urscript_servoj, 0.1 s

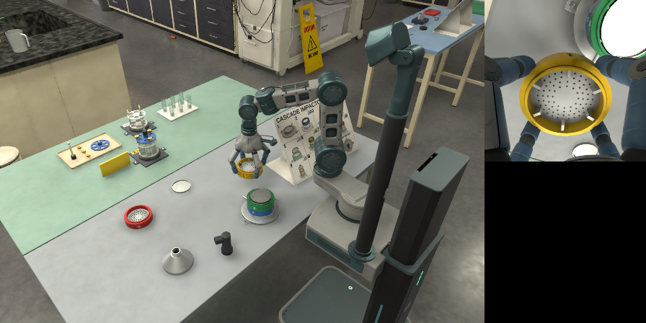R joints 9 -50 -2 116 0 67 -29, 453 173 142, 0 0 -100, 35 94 0, 99, tips 0 -59 157, 59 0 158, 0 59 157, -59 0 157. Torso joints 594. Base. Camera -385 1005 1063, 58 -55 -61, -70 -71 -2
servoj([0.1588, -0.8787, -0.0390, 2.0171, 0.0081, 1.1609, -0.5044])
rq_move(97)
set_thumb([0.000, -0.059, 0.157])
set_index([0.059, 0.000, 0.158])
set_middle([0.000, 0.059, 0.157])
set_ring([-0.059, 0.000, 0.157])
set_torso([0.594])
set_base([0.000, 0.000, 0.0000])

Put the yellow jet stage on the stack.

servoj([0.0915, -0.9520, -0.1380, 2.1172, -0.0122, 1.1658, -0.3480])
rq_move(121)
set_thumb([0.000, -0.043, 0.155])
set_index([0.033, 0.001, 0.153])
set_middle([0.000, 0.033, 0.153])
set_ring([-0.033, 0.001, 0.153])
set_base([0.000, 0.000, -0.0002])
